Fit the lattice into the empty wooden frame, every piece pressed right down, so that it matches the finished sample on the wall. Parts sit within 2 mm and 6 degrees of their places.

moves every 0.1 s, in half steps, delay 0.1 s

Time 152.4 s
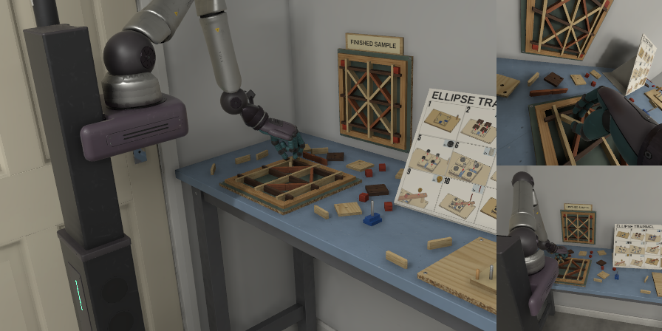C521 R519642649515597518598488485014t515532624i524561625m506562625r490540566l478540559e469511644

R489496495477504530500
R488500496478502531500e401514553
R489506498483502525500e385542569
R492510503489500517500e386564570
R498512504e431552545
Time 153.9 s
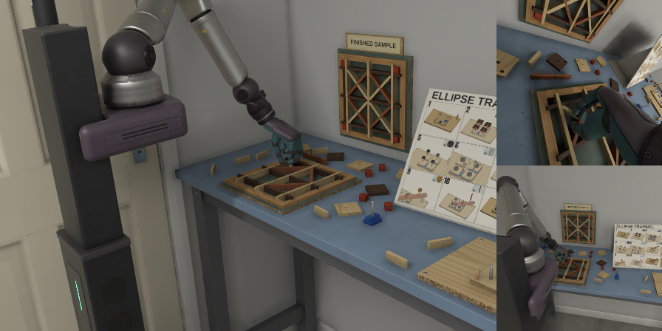C521 R516647649494600502598507484011t515532625i523558624m506558624r490540566l479539560e453515653

Ri502510503m501509504
Ri502510503m501509504
Ri502511503m501510504
R496504498i502511503
R498488497i502512503e469502511
R498476504501502502500t500497500i502514502m500513503e407532537
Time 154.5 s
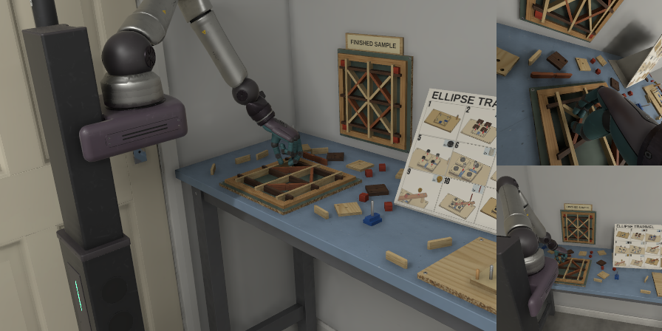C521 R515647649493600501598507484014t515532624i523561625m506561626r490540566l479539560e453515653

R497464514501508502500i501512501e347570555
R489454527501512502500i499498499m500500499e328588551
R483452540501518502500i499492499m500494498
R496500498500500500500i499492499m500493498
Rm500495498
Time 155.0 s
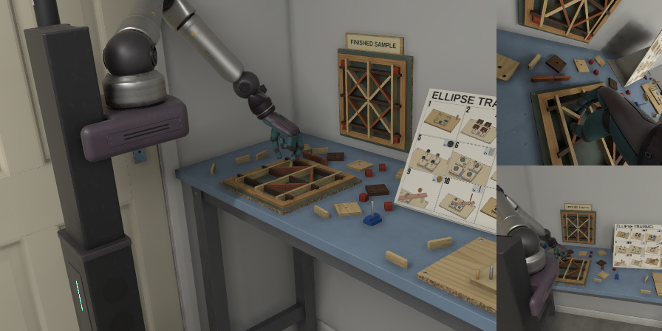C521 R515644650492600502598509481023t515530624i524567626m507568627r490540566l479539560e435522660

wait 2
R497500499
hold
Re511490495
Re527480490
Re534474487
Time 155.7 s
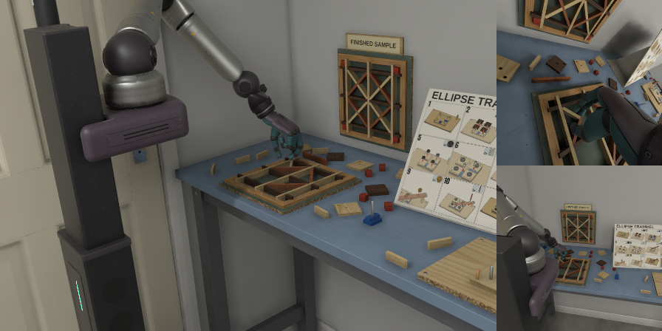C521 R515643650492600503598509481020t514530624i524565626m507564625r490540566l479539560e435522660

hold
Re524482489
hold
Re516488492
hold
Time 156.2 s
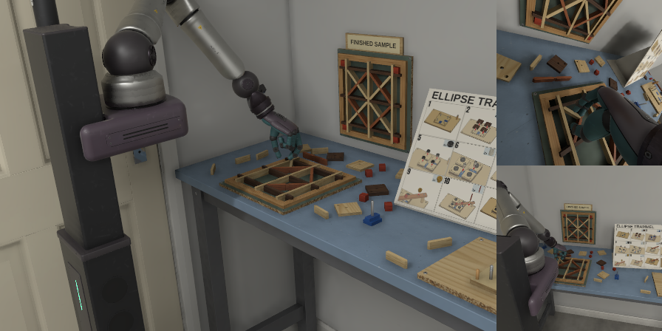C521 R515643651492600502598508481020t514530624i524565626m507564625r490540566l479539560e441518657

hold
Re509494496
hold
hold
hold
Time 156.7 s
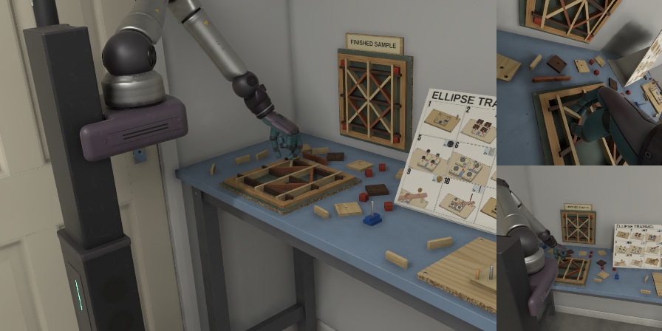C521 R515643651492600502598508481020t514530624i524565626m507564625r490540566l479539560e443516656

Re509494496
hold
hold
hold
Re508492495
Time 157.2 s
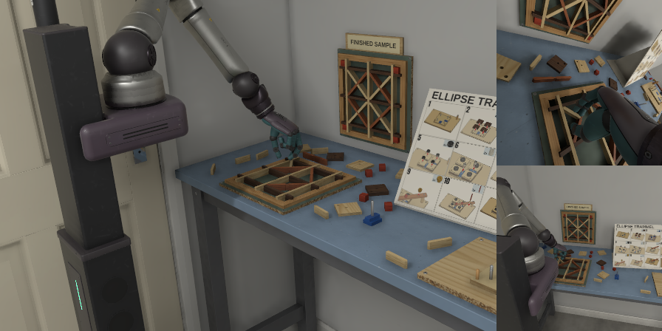C521 R515643651492600502598509481020t514530624i524565626m507564625r490540566l479539560e444516656

hold
hold
Re513492494
hold
hold
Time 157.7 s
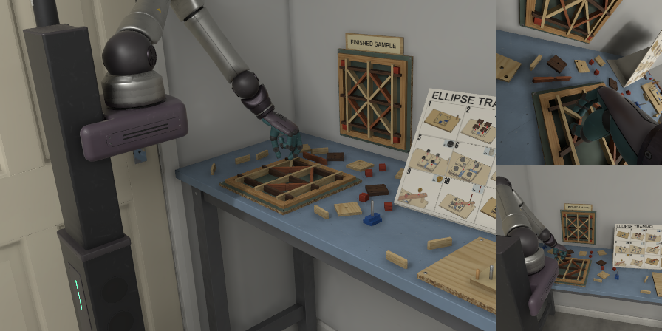C521 R515643651492600502598509481020t514530624i524565626m507564625r490540566l479539560e445515655

hold
hold
hold
R501480497
R501460494e516452470
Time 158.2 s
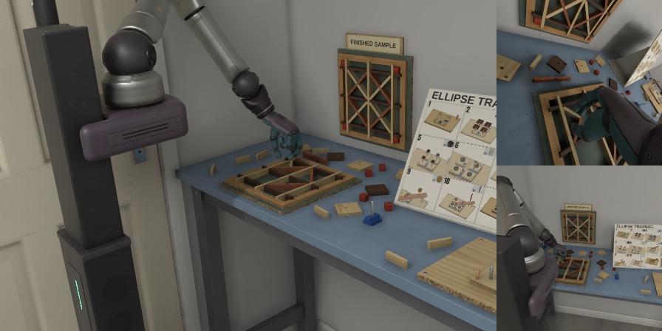C521 R515643651492600503598508481020t514530624i524565626m507564625r490540566l479539560e446514655

R506432487e522426450
R510418472
R521418441502496499500
R531434408499494498500
R536458380498492497500
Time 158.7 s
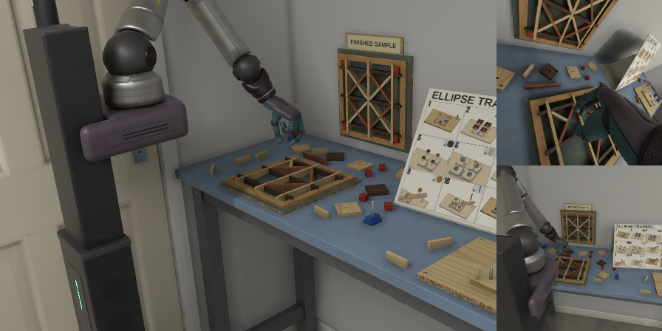C521 R518630645492600503598508482020t514530624i524565626m507564625r490540566l479539560e449501646

R540476368499492496500e489540534
R541490363499492496500e498572552
R541492363499492496500e519584547
R542496360499492496500e546588537
R542498360499492496500e571584520
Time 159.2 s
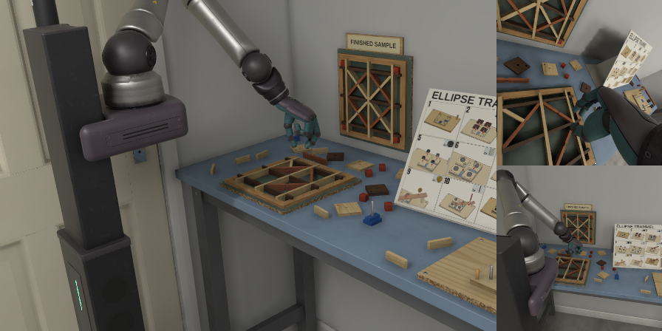C521 R526625618494600501599506488020t514530624i524565626m507564625r490540566l479539560e449508650

R542498360499490496500e593578503
R540498361499488496500e609570484
R540498361501486494500e621566466
R539500359501484494500e629564449
R542500360501480494500e635558428
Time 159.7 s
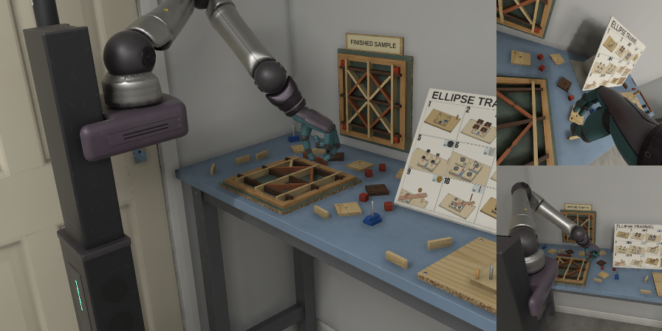C521 R535625590497600501600503496020t514530624i524565626m507564625r490540566l479539560e468523650

R542500360499476496500e633552410
R540500361499474496500e627548395
R540500361499470496500e620546380
R539500359501468494500e611542370
R539500359501466494500e600544358
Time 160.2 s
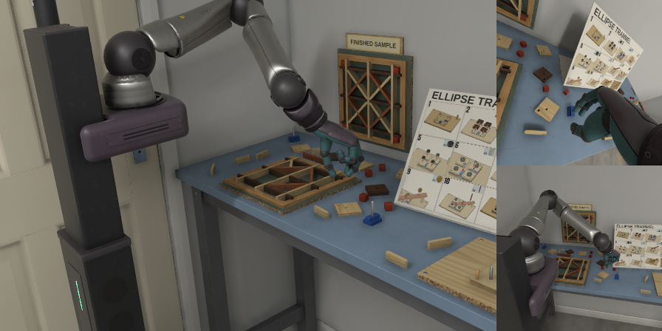C521 R544625561500600500599500514020t514530624i524565626m507564625r490540566l479539560e494534632

R540500361501466494500e585540353
R539500362501466494500e570538348
R539504362502466496500e557538343
R539508362502466496500e543542340
R537526368502468496500e530552339
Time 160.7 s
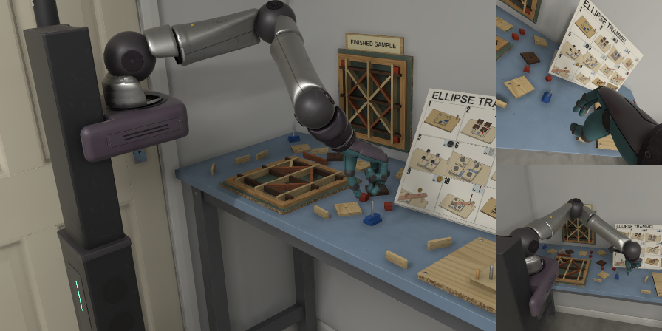C521 R553626533503600502592496538020t514530624i524565626m507564625r490540566l479539560e512543601

R535546382501470494500e518560352
R525570414501478497500
R516582449501486497500
R507578478
R504564495
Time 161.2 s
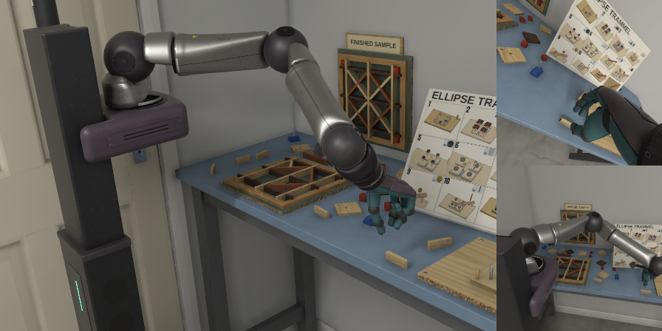C521 R559638513504600504584495553020t514530624i524565626m507564625r490540566l479539560e516555573

R500546500
R498530501
R497516499
hold
R498500501
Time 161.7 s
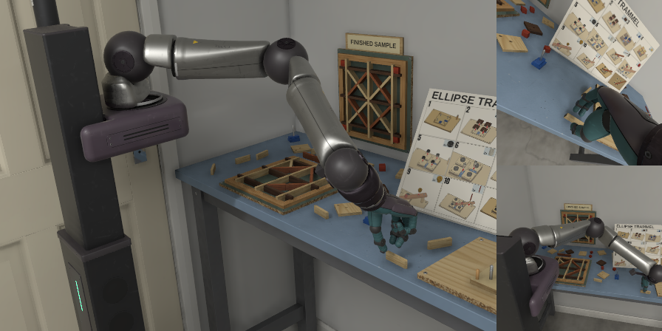C521 R559646512505600504584494554020t514530624i524565626m507564625r490540566l479539560e515560570

hold
hold
hold
hold
R494496502
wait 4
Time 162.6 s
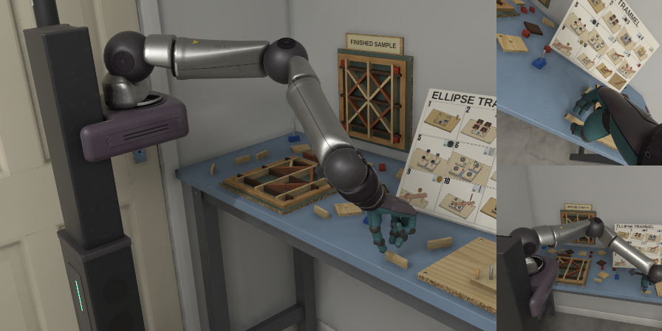C521 R559646513505600503584494554020t514530624i524565626m507564625r490540566l479539560e515560570

R508506502499502498500
R517514501
R517524501
R510530501502502499500t501504500i500493500m500495500
R500528500
R498524501t500505500i500493499m500495500
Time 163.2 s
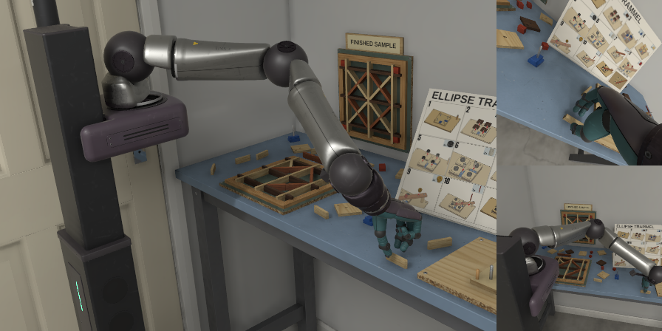C521 R562650513505600503585494553018t515530624i524564626m507563625r490540566l479539560e515562569

Rt500505500i500493499m500495500
R498506501t500505500i500494500m500495500
Rt500505500i500495500m500495500
Rt500503499i499498499m499499499
Rt501509497i498496498m499497498r500500499l500501498
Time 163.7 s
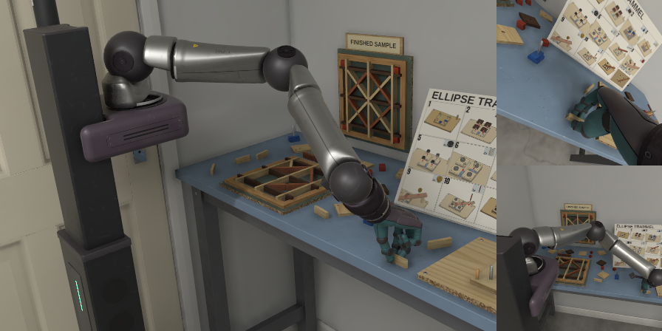C521 R562653513505600504585493552005t515535625i524555626m507556626r490540566l479539560e514564568

R496500501t502515494i498494497m499494496r500500497l500500497
Rt502517494i498492497m500493497l501500497
R496496501i498491496m500492496r500500497l501500497
R496480501r500500497e501496509
R497462502m499492497l500500498
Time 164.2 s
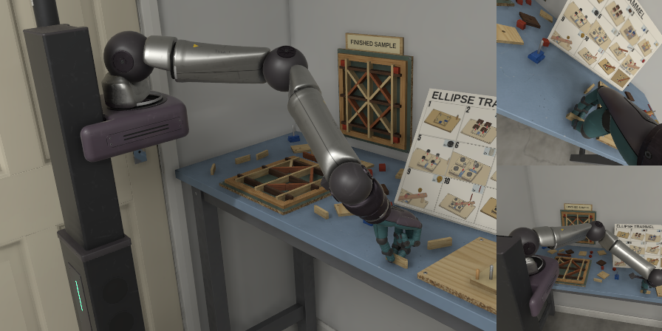C521 R562653513505600504585493552003t515537624i524555626m507556625r491540563l479539557e514564568

R493438512500498500500r500500497l500500498
R488426529500494500500
R481430563500486500500i499492497r500500497l500501498
R476444595500478500500
R470466618500474500500e498472599
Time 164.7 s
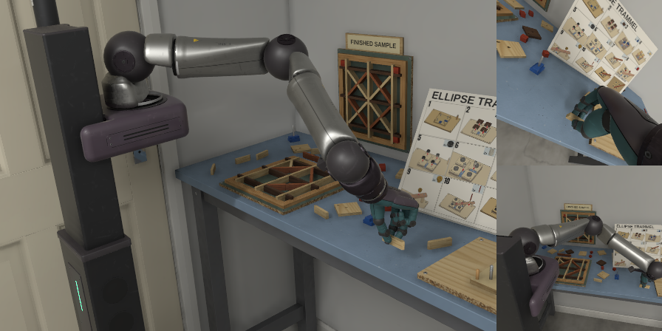C521 R561642517505600504583493555003t515537624i524554625m506555625r491540559l479539554e516558574

R469480628500472500500i498492497r499501499l500501498e491484606
R467492632500470500500
R467494632500470500500
R467500632500470500500r500502499l500501499
R468500633500470500500
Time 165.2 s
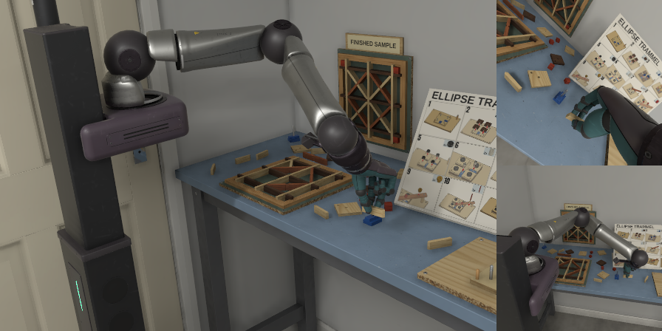C521 R555638543505600504571494570003t515537624i524554625m506556625r490541557l478541551e514553595

R468498633501470502500e464490602
R468498633501470502500e459492601
R467498632501472502500e456492593
R469498631500472500500e451490592
R469500631500472500500
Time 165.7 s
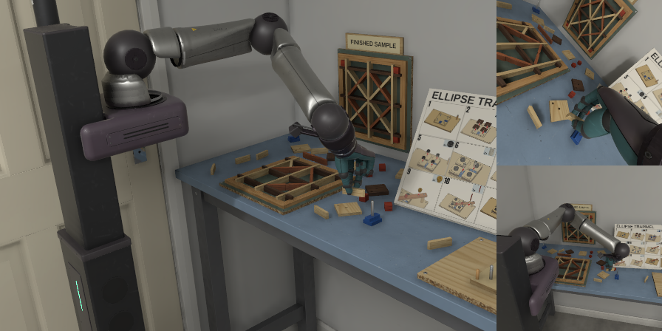C521 R549638570504600505554494584003t515537624i524554625m506556625r490542556l478542551e507550616

R470498632500470500500
R468498633500470500500
R469498631501470502500e436486578
R469502631501472502500e436488571
R469504628503472501500e434494567
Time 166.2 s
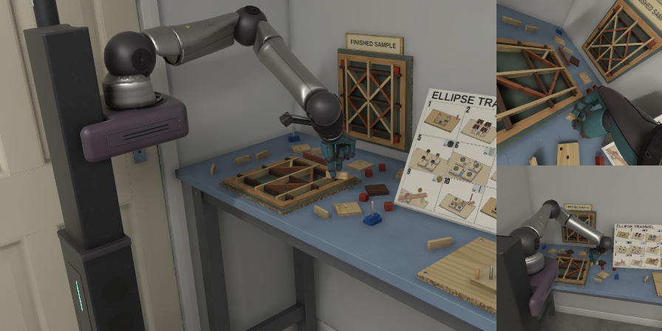C521 R543638598503600505536494593003t515537624i524554625m506556625r490542556l478542551e495547634

R473510619502474499500
R476514602502478499500
R483522573500484500500
R489528545500490500500
R493530522
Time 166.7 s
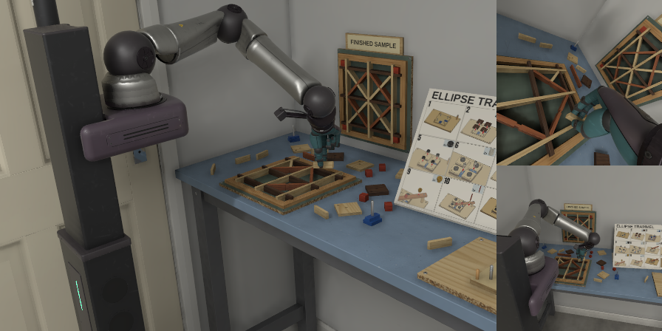C521 R538640622501600506519494598003t515537624i524554625m506556625r490542556l478542551e483546645

R498524508
R498514501
R499506498
hold
hold
